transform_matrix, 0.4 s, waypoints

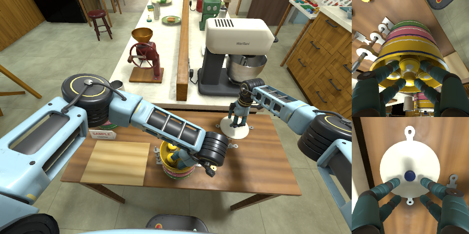R 594 -264 62, 0 0 -100, -100 -2 0, 36, tips 18 -26 131, 19 26 131, -19 26 131, -19 -26 131. L 362 -6 141, 30 32 -90, -72 69 0, 33, tips 19 23 131, 19 -26 131, -19 -16 129, -19 15 129. Base. Head 4 53. Camera 129 3 682, 60 4 -80, 6 -100 0
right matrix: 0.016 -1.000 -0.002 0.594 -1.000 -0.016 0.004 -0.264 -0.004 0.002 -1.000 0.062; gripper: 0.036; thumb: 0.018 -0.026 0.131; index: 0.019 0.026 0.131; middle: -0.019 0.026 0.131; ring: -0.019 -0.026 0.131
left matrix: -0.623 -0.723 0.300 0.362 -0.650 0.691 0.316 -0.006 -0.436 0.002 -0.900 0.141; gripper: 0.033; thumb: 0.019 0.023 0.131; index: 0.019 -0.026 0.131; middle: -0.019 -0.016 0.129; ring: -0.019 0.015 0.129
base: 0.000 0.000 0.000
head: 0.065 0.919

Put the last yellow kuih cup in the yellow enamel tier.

right matrix: 0.016 -1.000 -0.002 0.594 -1.000 -0.016 0.002 -0.264 -0.002 0.002 -1.000 0.062
left matrix: -0.623 -0.722 0.300 0.362 -0.650 0.692 0.315 -0.007 -0.435 0.001 -0.900 0.140; gripper: 0.048; thumb: 0.019 0.032 0.131; index: 0.019 -0.034 0.131; middle: -0.019 -0.028 0.130; ring: -0.019 0.028 0.130
head: 0.064 0.918
